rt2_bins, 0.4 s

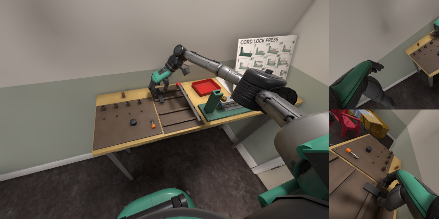R 609 -167 42, 0 1 -100, 2 100 1, 34, tips 15 22 124, 23 71 126, 6 71 125, -10 40 65, -22 39 59. L 351 349 370, 0 0 -100, -100 0 0, 96, tips 15 12 123, 21 -106 124, 4 -106 125, -13 -107 122, -28 -104 102. Base. Head -18 42. Camera 144 -26 480, 60 -23 -77, -31 -95 5

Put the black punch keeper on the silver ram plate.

0 129 127 118 128 128 128 165 128 128 128 128 128 128 128 128 128 128 128 128 128 128 128 128 128 128 128 128 128 0 128 128 128 128 128 128 128 128 128 128 128 128 128 128 128 128 128 128 128 128
